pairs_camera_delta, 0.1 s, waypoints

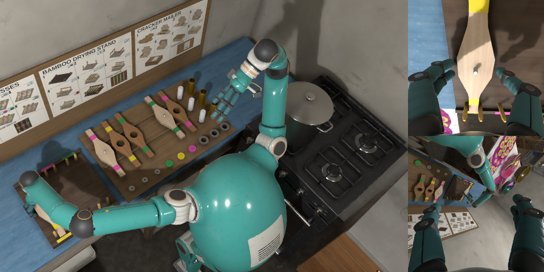R 41 -90 1225, -62 70 34, 1 44 -90, 126, tips 0 -75 146, 12 74 147, -12 74 147. L -659 286 1573, -13 54 83, 76 -48 44, 76, tips 0 46 146, 12 -47 147, -12 -47 147. Base. Camera 1600, 13 -54 -83

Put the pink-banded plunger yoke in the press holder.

R: position x=+1 y=+0 z=+1 index index_x=+0 index_y=+0 index_z=+0 middle middle_x=+0 middle_y=+0 middle_z=+0 | L: position x=+37 y=-46 z=-1 rotation rx=-0.7 ry=+0.2 rz=+0.3 grip=-1 thumb thumb_x=+0 thumb_y=-1 thumb_z=+0 index index_x=+0 index_y=+2 index_z=+0 middle middle_x=+0 middle_y=+1 middle_z=+0 | base forward=-1 left=+0 turn_left=+0.0
